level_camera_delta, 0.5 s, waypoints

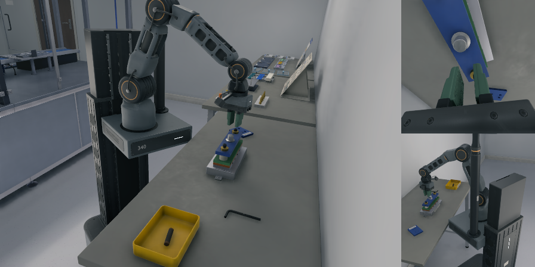R 144 367 933, 1 100 -1, -85 1 52, 19. Base. Camera 520, 2 41 91, 100 -6 0

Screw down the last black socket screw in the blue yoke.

R490501474499369501500 B500500500
